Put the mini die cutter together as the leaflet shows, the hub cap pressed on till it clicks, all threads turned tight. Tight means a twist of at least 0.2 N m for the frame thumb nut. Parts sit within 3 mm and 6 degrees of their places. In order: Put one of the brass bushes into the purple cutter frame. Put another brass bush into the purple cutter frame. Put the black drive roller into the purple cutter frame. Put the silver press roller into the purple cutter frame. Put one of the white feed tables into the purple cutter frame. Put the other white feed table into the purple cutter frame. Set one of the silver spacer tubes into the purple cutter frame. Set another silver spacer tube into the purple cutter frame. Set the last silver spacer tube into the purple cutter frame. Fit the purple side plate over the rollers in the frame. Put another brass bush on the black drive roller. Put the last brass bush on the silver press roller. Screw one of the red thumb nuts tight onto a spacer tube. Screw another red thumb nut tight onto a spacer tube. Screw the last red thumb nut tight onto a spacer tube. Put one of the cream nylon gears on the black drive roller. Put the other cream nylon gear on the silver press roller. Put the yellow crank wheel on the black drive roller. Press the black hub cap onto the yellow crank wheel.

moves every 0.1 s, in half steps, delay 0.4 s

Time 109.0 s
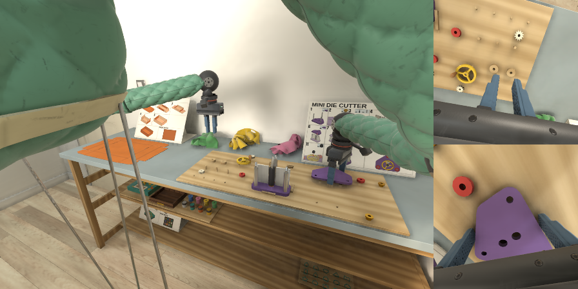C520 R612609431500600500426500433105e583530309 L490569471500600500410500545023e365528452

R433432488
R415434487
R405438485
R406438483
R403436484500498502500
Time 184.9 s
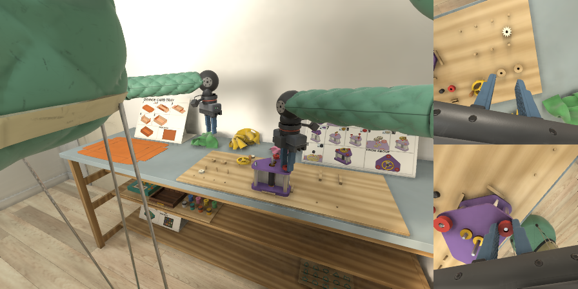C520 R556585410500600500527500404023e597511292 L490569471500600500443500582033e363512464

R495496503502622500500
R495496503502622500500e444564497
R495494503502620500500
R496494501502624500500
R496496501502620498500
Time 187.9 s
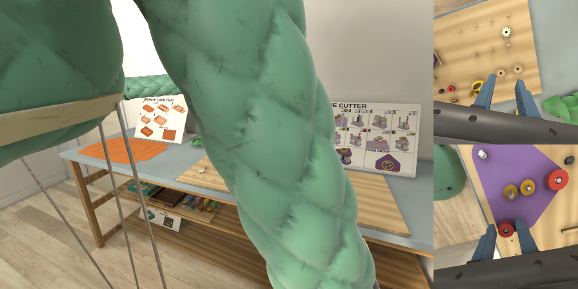C520 R555585411500600500539500592033e533565290 L490569471500600500443500582033e364512464

R498494500500378502500
R498496500500378502500
R496496497500380502500
R496496497500380502500
R498496498502380502500
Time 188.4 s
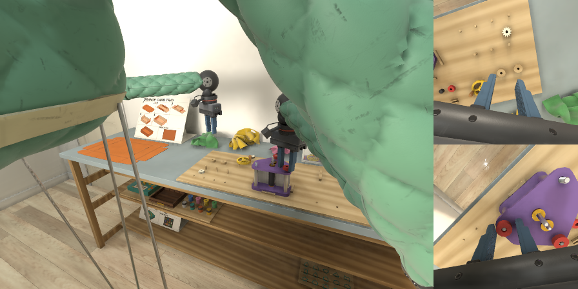C520 R555585410500600499435501576033e564547285 L490569471500600500443500582033e363512464

R498496500502380502500
R498496500500378500500
R496496499500382500500
R498496500500380500500
R498496498500380500500
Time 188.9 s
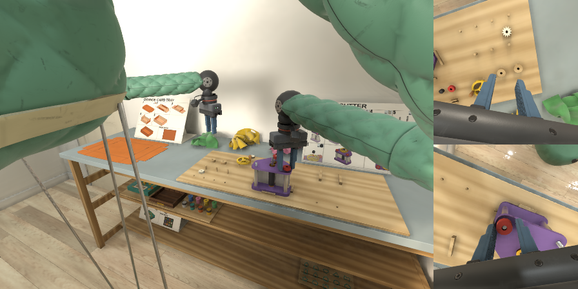C520 R555585410500600499403500475033e583529287 L490569471500600500443500582033e363512464

R498496498500378502500
R496496499500378502500
R498496500500384500500
R496496499500386500500
R498496498500384500500
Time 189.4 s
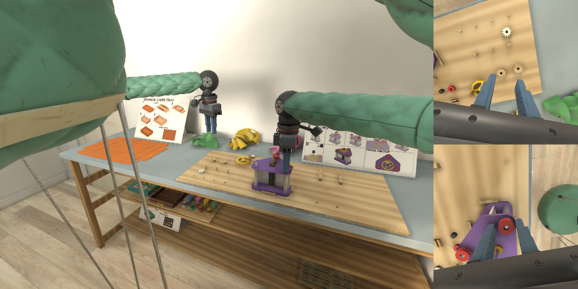C520 R555585410501600500479500402033e594515291 L490569471500600500443500582033e363512464

R498496498500386500500
R498496500500386502500
R498496500500386502467
R498496500500418500500
R496496497500462500500
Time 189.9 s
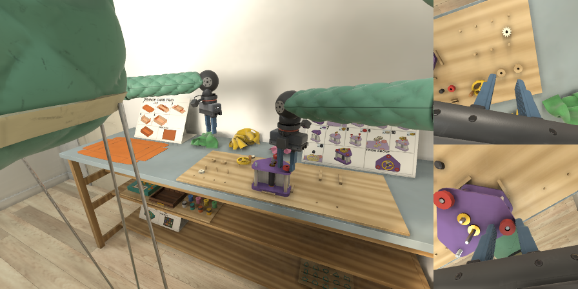C520 R555585410501600500576499436033e601505295 L490569471500600500443500582033e363512464

hold
hold
hold
R495496497500548500500
R495496497500596500500
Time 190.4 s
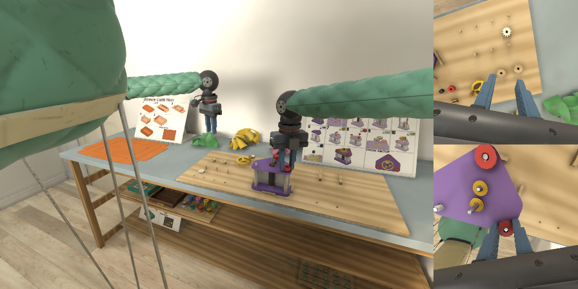C520 R555585410500600500600500509023e604500297 L490569471500600500443500582033e363512464

R494496499500616500500e477544493
R494496499500616500500
R492496498502618500500
R492496498500618500500
R492496498500618500500
